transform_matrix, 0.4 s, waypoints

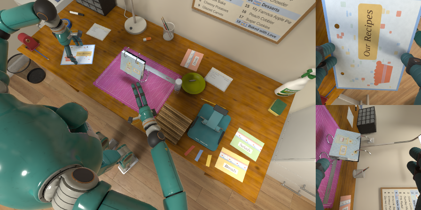R 397 -120 284, 47 87 -15, 17 7 98, 120, tips 0 -69 145, 12 68 146, -12 68 147. L 383 280 299, -1 0 -100, -77 -64 1, 99, tips 0 59 146, 12 -57 146, -12 -57 147. Base. Camera 232 -388 948, 26 23 -94, 62 -78 -1
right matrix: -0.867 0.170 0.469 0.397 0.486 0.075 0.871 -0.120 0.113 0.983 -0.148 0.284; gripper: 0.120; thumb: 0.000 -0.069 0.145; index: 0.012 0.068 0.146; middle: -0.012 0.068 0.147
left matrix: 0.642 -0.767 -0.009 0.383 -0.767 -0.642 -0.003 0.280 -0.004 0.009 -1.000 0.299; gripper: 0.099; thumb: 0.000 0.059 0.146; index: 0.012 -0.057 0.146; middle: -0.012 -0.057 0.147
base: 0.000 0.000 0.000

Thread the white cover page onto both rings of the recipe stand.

right matrix: -0.867 0.170 0.469 0.397 0.486 0.075 0.871 -0.121 0.113 0.983 -0.147 0.284
left matrix: 0.642 -0.767 -0.010 0.383 -0.767 -0.642 -0.002 0.279 -0.005 0.009 -1.000 0.299; gripper: 0.084; thumb: 0.000 0.051 0.146; index: 0.012 -0.049 0.147; middle: -0.012 -0.051 0.147
base: -0.016 0.037 0.068
